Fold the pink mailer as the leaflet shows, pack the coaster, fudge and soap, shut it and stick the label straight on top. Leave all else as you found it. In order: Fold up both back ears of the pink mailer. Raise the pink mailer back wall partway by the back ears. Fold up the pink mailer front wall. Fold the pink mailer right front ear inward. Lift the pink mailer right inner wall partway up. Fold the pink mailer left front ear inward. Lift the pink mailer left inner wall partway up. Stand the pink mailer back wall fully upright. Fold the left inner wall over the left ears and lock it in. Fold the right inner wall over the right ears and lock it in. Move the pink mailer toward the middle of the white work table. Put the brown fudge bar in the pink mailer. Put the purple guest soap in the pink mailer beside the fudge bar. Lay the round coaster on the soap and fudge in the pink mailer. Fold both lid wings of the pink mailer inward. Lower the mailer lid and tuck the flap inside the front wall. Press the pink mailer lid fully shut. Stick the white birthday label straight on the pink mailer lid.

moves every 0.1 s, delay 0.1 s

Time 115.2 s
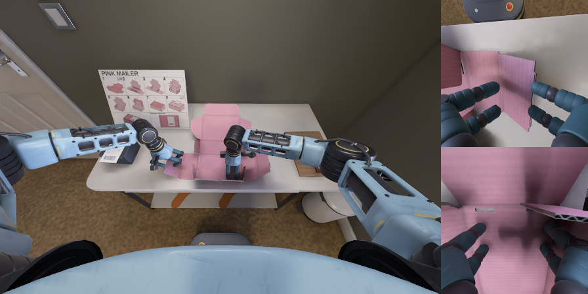C555 R514657333500600500496500400084t519451631i519551631m481548630r481450631e580583299 L446649333515599500401515504036t519527611i519474611m481474610r481527611e391561284 E500555

L495482500
Lt500502501
L490500500500500498500t500503502
L482514501499500495500
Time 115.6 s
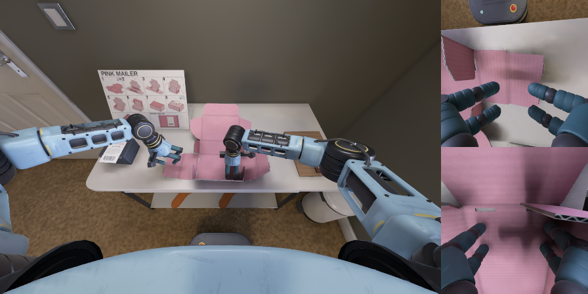C555 R514657333500600500496500400084t519451631i519551631m481548630r481450631e579583299 L446643333517598500402517504034t519524609i519474611m481474610r481527611e389559281 E500555

L474528501499500491500
L472540501499500486500
L484540501500499484500
L506531500500499486500e504516501
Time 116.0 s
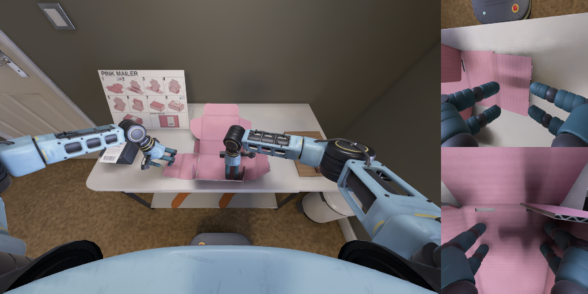C555 R514657333500600500496500400084t519451631i519551631m481548630r481450631e579583299 L439651333527596498404527504036t519526610i519474611m481474610r481527611e387563278 E500555

L522512499500500490500e505509504
L527491499500500494500e503498505
L525473499500500496500
L526462499
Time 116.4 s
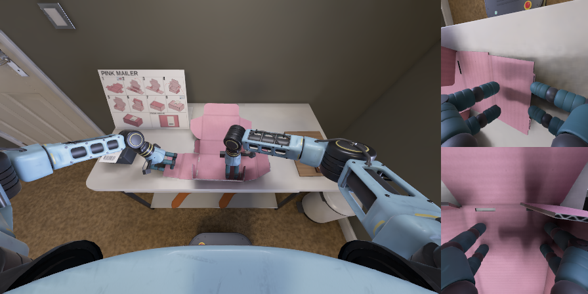C555 R514657333500600500496500400084t519451631i519551631m481549630r481450631e580583299 L443657333540592498408540504037t519527611i519474611m481474610r481527611e388566278 E500555

L527458499500500498500
L529458499t500499499
L531462499
L536466498
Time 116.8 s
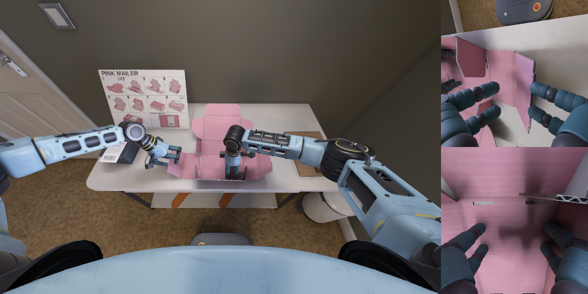C555 R514657333500600500496500400084t519451631i519551631m481549630r481450631e579583299 L451643333542591498409542504036t519526611i519474611m481474610r481527611e387562278 E500555

L541471498e510490515
L544476498e514492519
L546481498t500498499i500503499m500503499r500497499e517494521
L547487497t500497499i500505498m500505498r500495498e520498522
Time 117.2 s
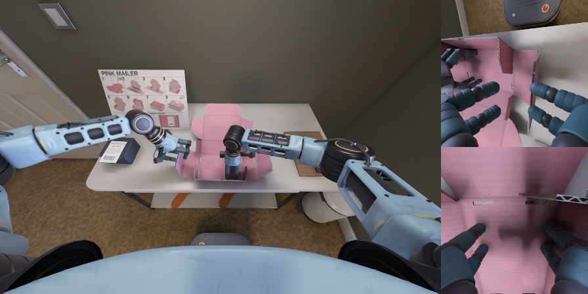C555 R514657333500600500496500400084t519451631i519551631m481549630r481450631e579583299 L464633332542591499409542504036t519526610i519474611m481474610r481527611e390558282 E500555

L545494497500500498500e522500522
L541500497500500496500t500497499i500504498m500504498r500495498
L536505498500500494500t500496498i500504498m500505498r500495498
L532507498500500493500t500496498i500504498r500496498
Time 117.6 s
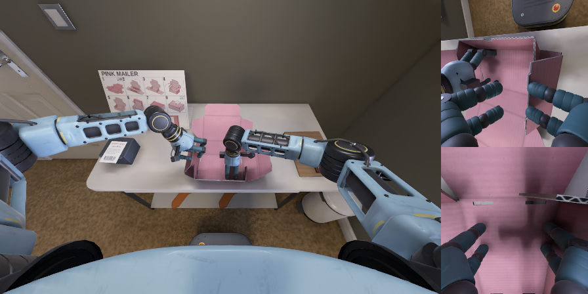C555 R513658333500600500496500400084t519451631i519551631m481549630r481450631e579583299 L479630332543590498410543503029t519523609i519478609m481478609r481522609e396558289 E500555

L526506499500500494500t500496498i500504498m500505498r500496498
L515503500500500496500t500496499i500504498m500505498r500496499
L505501501500500499500t500498500m500503499r500498500
L497499503500500501500t500501501i500499501m500499501r500501501
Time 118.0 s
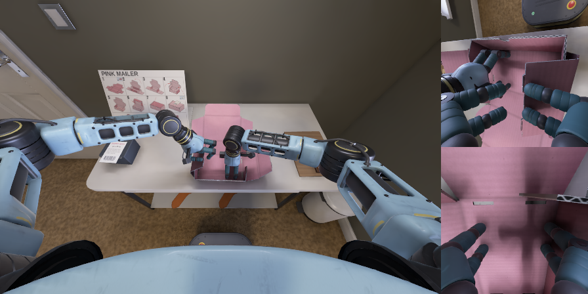C555 R513658333500600500496500400084t519451631i519551631m481549630r481450631e579583299 L488632331549587498413549503019t519518607i519483607m481483607r481517607e400561292 E500555

L494497505500500503500t500507503i500493503m500492503r500507503
L492496506500500505500t500508503i500491503m500491503r500509503
L492496506501500505500t500509503i500491503m500491503r500509503
L492497506501500505500t500507502r500507503
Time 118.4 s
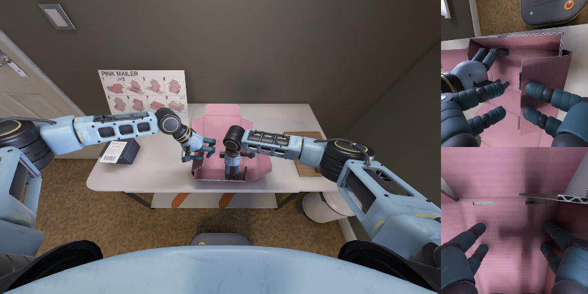C555 R513658333500600500496500400084t519451631i519551631m481549630r481450631e579583299 L487631332547588498412547503027t519522609i519479609m481479609r481521608e400560293 E500555

L485497506500500504500t500505502r500506503
L472498505t500502501i500499501
L458501503t500501500r500502501e479497482
L450506502t500499499e475498477
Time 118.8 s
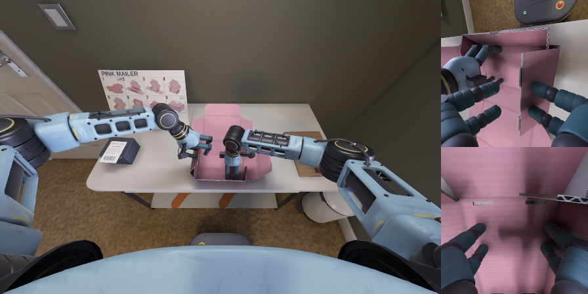C555 R513658333500600500496500400084t519451631i519551631m481549630r481450631e579583299 L481630334543590498410543504037t519527611i519474610m481474610r481527611e399559291 E500555

L447509502500500501500
L447511502r500500499
L460500504500500508500r500499499
L480480507499500518500
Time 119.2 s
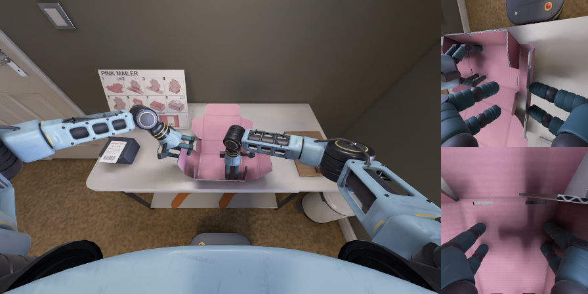C555 R513657333500600500496500400084t519451631i519551631m481549630r481450631e579583299 L463632335542591499409542504036t519526611i519474611m481474610r481527611e390558283 E500555

L500469516497501526500
Re499503499 L513473526494501528500e546478545
L515485527494501522500e548483542
L511493518496500513500e532492526
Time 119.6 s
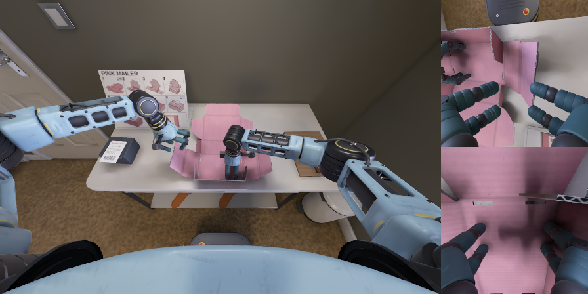C555 R513657333500600500496500400084t519451631i519551631m481549630r481450631e579583299 L458625340520598495402520503036t519526610i519474611m481474610r481526611e396553289 E500555

Le515498511
hold
hold
hold
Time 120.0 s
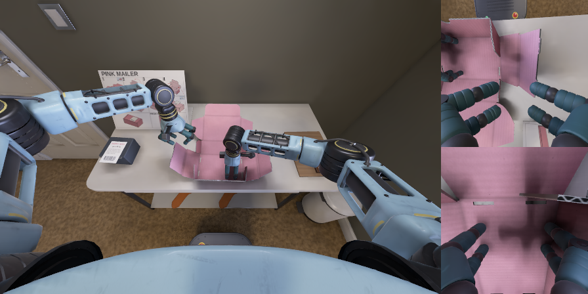C555 R513658333500600500496500400084t519451631i519551631m481550630r481450631e579583299 L460624344509599491400509503036t519526610i519474611m481474610r481526611e404551296 E500555

hold
hold
L502500500
hold
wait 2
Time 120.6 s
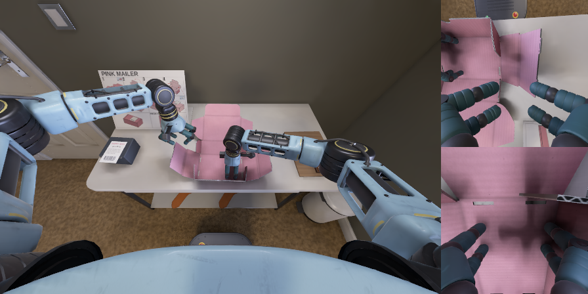C555 R513658333500600500496500400084t519451631i519551631m481549630r481450631e579583299 L460624344509599492400509503036t519526610i519474611m481474610r481526611e404551296 E500555

Lt500500501m500499501
Lt500505507i500495507m500495507r500505507
Lt500517516i500483516m500482516r500517516
Lt500530519i500469520m500469520r500531520
Lt500534513i500469515m500469515r500531515
Lt500523506i500474507m500474507r500526507
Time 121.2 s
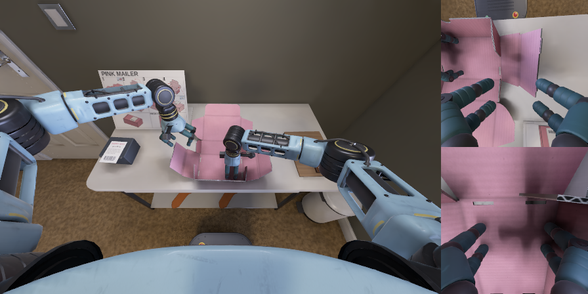C555 R513658333500600500496500400084t519451631i519551631m481549630r481450631e579583299 L460624344509599492400509503066t519542626i519460625m481460624r481540624e404551296 E500555

Li500486501m500486501
Lt500503500
hold
Lt500499500i500501500m500501500r500499500
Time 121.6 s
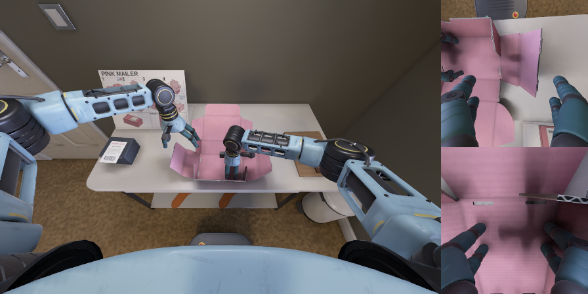C555 R513658333500600500496500400084t519451631i519551631m481549630r481450631e579583299 L460624344509599492400509503112t519565631i519435631m481434631r481566631e404551296 E500555

L503501502499500501500t500496501i500506502m500507502r500494502
L506502504t500496500i500504500m500505500r500495500
L508503506498500502500
L508503506498500502500t500497499i500502499m500503499
L508504506498500502500t500497499i500503499r500498499
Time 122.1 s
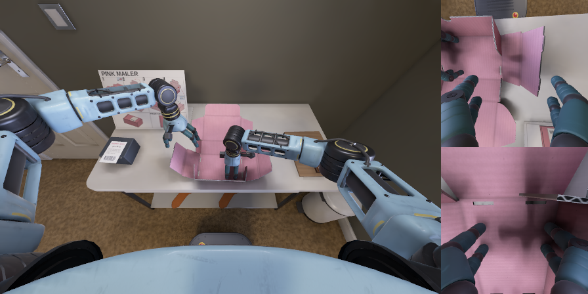C555 R513658333500600500496500400084t519451631i519551631m481549630r481450631e579583299 L462624345508599490400508503106t519561632i519439632m481440632r481561632e406552297 E500555

L508504507498500501500t500499500i500502500m500502500r500499500
L508504507498500501500t500495502i500508502m500509502r500491502
L508503507498500501500t500495500i500504500m500505500r500496500
L508503506498500502500t500496499
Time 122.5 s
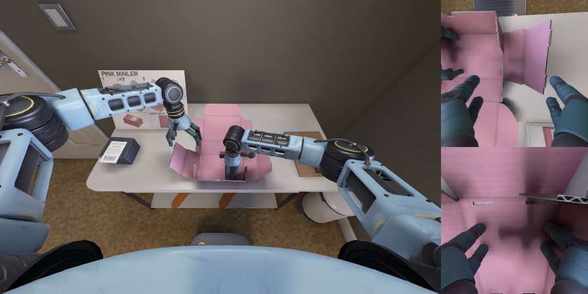C555 R513658332500600500496500400084t519451631i519551631m481549630r481450631e579583299 L464626347506599487400506503100t519559631i519442632m481443631r481559632e411553300 E500555

L509504506t500498499i500501499m500502499r500499499
L509504506499500502500t500496500i500502499m500503499r500498499
L508504507499500502500t500495500i500503499m500504499r500497499
L508504507498500502500t500495500i500504500m500504500r500497500
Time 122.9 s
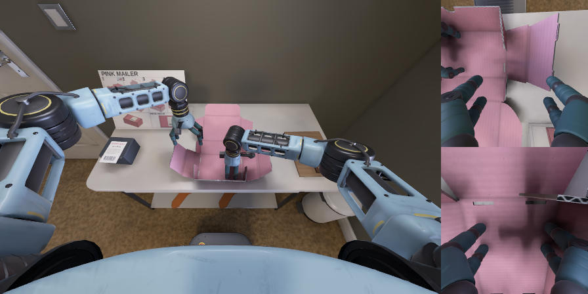C555 R513658332500600500496500400084t519451631i519551631m481549630r481450631e579583299 L467627350504599485400505503092t519554631i519446631m481448631r481555632e416554302 E500555

L508504507t500495500i500505500m500505500r500496500
L508504507498500501500t500495500i500505500m500505500r500495500
L508504506t500495500i500505500m500505500r500490500
L507504506498500502500t500495500i500505500m500505500r500496500
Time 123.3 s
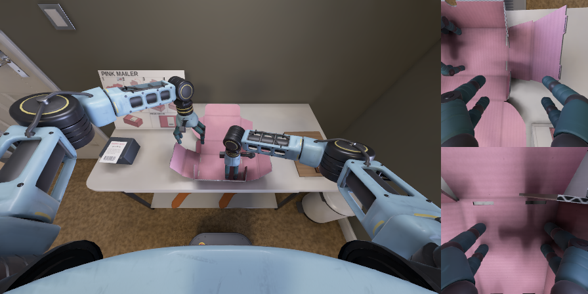C555 R513658332500600500496500400084t519451631i519551631m481549630r481450631e579583299 L470628352502598483400503502080t519547631i519451631m481453631r481551631e421556304 E500555

L506504505t500495500i500505500m500505500r500496500
L506505505498500502500t500495500i500505500m500505500r500496500
L506506504t500495500i500505500m500505500
L505508504498500501500t500495500i500505500m500505500r500496500
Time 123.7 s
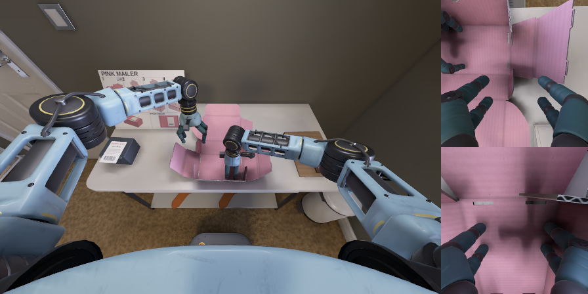C555 R513658332500600500496500400084t519451631i519551631m481549630r481450631e579583299 L472630354501598480400501502069t519541631i519456631m481458631r481545631e427557306 E500555

L505510503t500495500i500505500m500505500r500495500
L503512503499500501500t500496500i500505500m500505500
L503513502499500500500t500495500i500505500m500505500r500490500
L501514501499500500500t500496500i500505500m500505500r500495500
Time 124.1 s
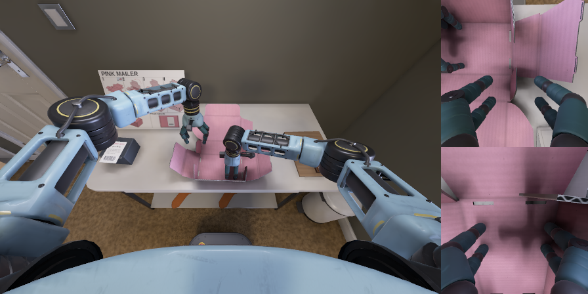C555 R513658332500600500496500400084t519451631i519551631m481549630r481450631e579583298 L473633355500598478400500502058t519536631i519461631m481463631r481540631e431560306 E500555

L501514500499500500500t500495500i500505500m500505500r500495500
L500514500499500500500t500496500i500505500m500505500r500495500
L500515500498500500500t500495500i500505500m500505500r500495500
L501515500t500496500i500505500m500505500r500495500
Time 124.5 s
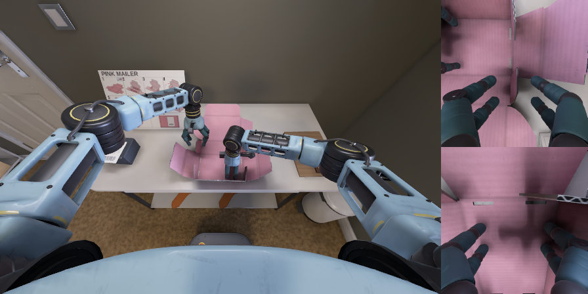C555 R513658332500600500496500400084t519451631i519551631m481549630r481450631e579583298 L473638356500597477400500502048t519530631i519467631m481469631r481534631e434563306 E500555

L500515500498500501500t500495500i500505500m500505500r500495500
L501513500t500495500i500505500m500505500r500495500
L500510500t500495500i500505500m500505500r500494500
L501508500t500496500i500505500m500505500r500494500
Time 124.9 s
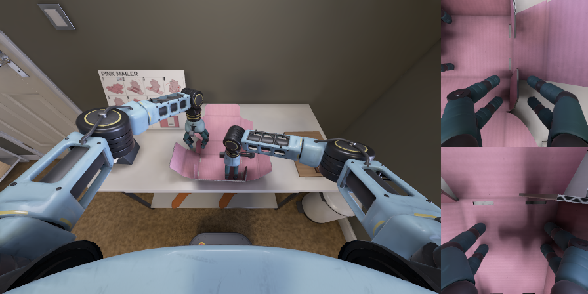C555 R513658332500600500496500400084t519451631i519551631m481549630r481450631e579583298 L473643356499597474400500502037t519525631i519472631m481474631r481528631e438566306 E500555

L500506500t500495500i500505500m500505500r500494500
L500505500t500496500i500505500m500505500r500494500
L501503499t500495500i500505500m500505500r500494500
L502502499t500496500i500505500m500505500r500494500
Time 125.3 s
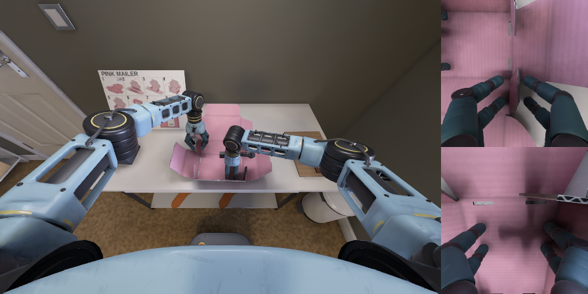C555 R513658332500600500496500400084t519451631i519551631m481549630r481450631e579583298 L473646356499597474400500502026t519519631i519477631m481479631r481522631e440568306 E500555

L503501499t500495500i500505500m500505500r500494500
L504500500t500496500i500505500m500505500r500494500
L504500500t500495500i500505500m500505500r500494500
L504500499t500496500i500505500m500505500r500495500
